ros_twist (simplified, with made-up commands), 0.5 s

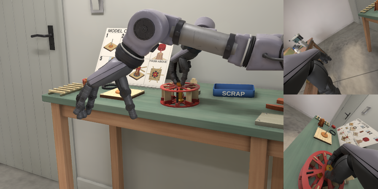R 520 -316 903, -1 1 -100, 80 -59 -1, 16, tips 16 31 124, 22 62 125, 5 63 125, -12 43 56, -28 40 51. L 589 235 947, 0 0 -100, -100 0 0, 96, tips 15 12 123, 26 -105 124, 5 -106 125, -16 -106 122, -40 -102 103. Base. Camera 297 950 1190, 27 -93 -25, -96 -28 -3

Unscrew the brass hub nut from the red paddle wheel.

right_twist: {linear: {x: -0.002, y: -0.001, z: 0.000}, angular: {x: 0.00, y: 0.00, z: 1.99}}
right_gripper: {position: 0.001}
right_thumb: {thumb_x: 0.000, thumb_y: 0.000, thumb_z: 0.000}
right_index: {index_x: 0.000, index_y: 0.000, index_z: 0.000}
right_middle: {middle_x: 0.000, middle_y: 0.000, middle_z: 0.000}
right_ring: {ring_x: 0.000, ring_y: 0.000, ring_z: 0.000}
right_little: {little_x: 0.000, little_y: 0.000, little_z: 0.000}
left_twist: {linear: {x: 0.000, y: 0.000, z: 0.000}, angular: {x: 0.00, y: 0.00, z: 0.00}}
left_gripper: {position: 0.096}
left_thumb: {thumb_x: 0.000, thumb_y: 0.000, thumb_z: 0.000}
left_index: {index_x: 0.000, index_y: 0.000, index_z: 0.000}
left_middle: {middle_x: 0.000, middle_y: 0.000, middle_z: 0.000}
left_ring: {ring_x: 0.000, ring_y: 0.000, ring_z: 0.000}
left_little: {little_x: 0.000, little_y: 0.000, little_z: 0.000}
cmd_vel: {linear: {x: 0.000, y: 0.000}, angular: {z: 0.000}}
